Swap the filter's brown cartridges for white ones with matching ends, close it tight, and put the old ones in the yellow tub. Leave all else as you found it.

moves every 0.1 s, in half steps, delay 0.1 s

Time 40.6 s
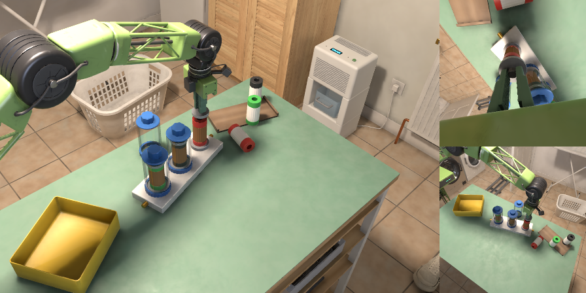C544 R494720516501600501554500416014e416630435

R560546432499506502500
R557550432500506500500
R556558434500506500500
R554562437500506500500
R549566441501506498500
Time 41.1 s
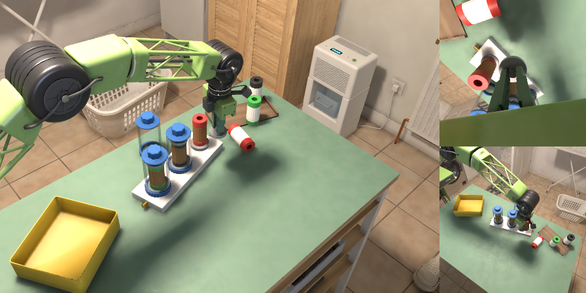C544 R510734497499600500549500413014e427635426

R540576450499506497500
R529588467498506499500
R513594484500506500500
R504580493
R502560497500502500500
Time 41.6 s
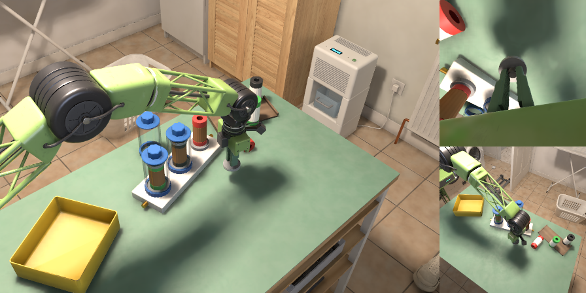C544 R518756488500600500544500410014e435645425

R500544500
R500534500
R500518500
hold
hold
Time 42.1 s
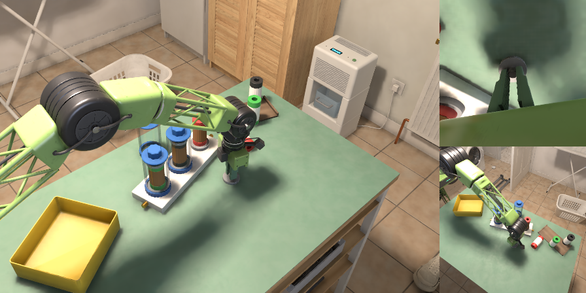C544 R518766488500600500544500410014e437649426

R500498500500500500514
hold
R500500500
hold
hold
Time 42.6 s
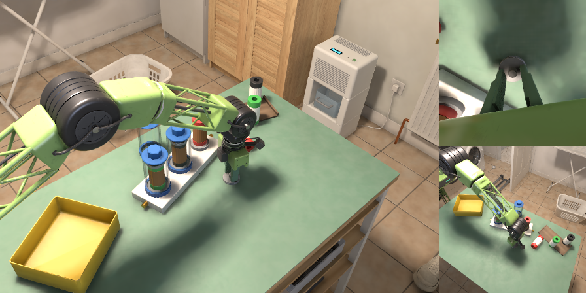C544 R518766488500600500544500410028e437649426

hold
R500452500500498500536
R500406500500496500500
R497384501
R497396505
R485402519500498500500
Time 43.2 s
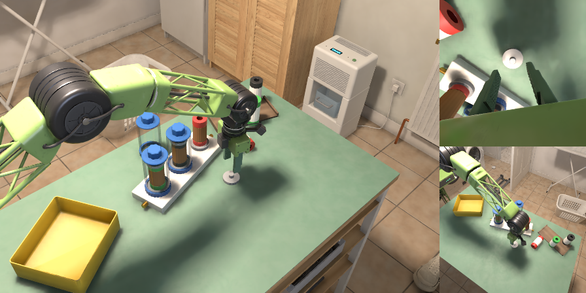C544 R518746488500600500545500411064e432638423

R468406537500494500500
R452432557500492500500
R440458573500490500500
R431474579499488502500
R431486582500488500500
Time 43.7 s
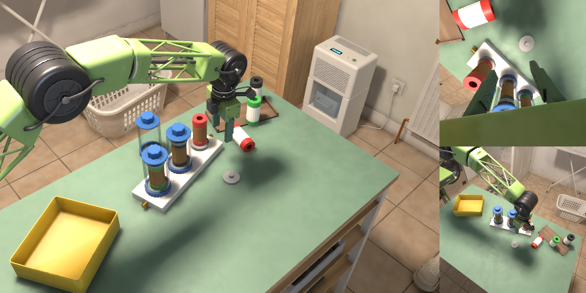C544 R506727502500600500551500414064e422631430

R438502574500492500500
R447514561500494500500
R469516535
R491504511
hold
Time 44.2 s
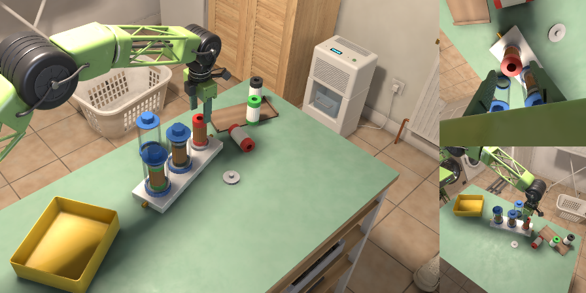C544 R493728517500600500557500418064e415633438

R500500500
hold
hold
R500522500
R499542502
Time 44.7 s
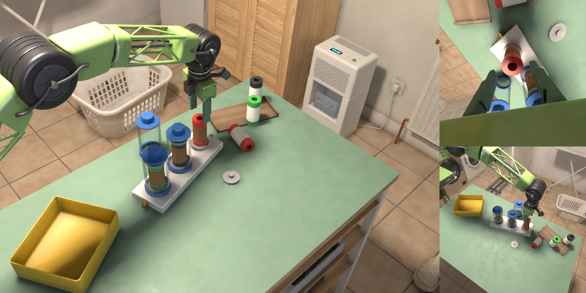C544 R493729517500600500556500417064e416633438

R499550502
R499542502
R500526500
hold
hold
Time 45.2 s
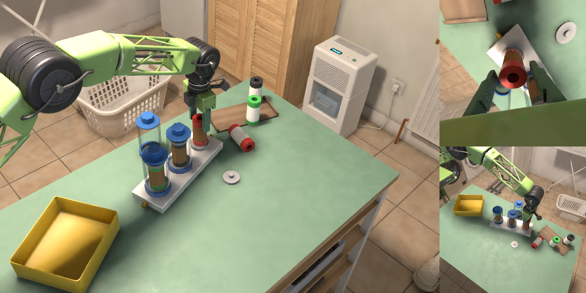C544 R493739518500600500556500417064e417637439

R500498500500500500460
R500502500499500502460
R500500500499500502460
R500500500500500500460
R500500500501500498460
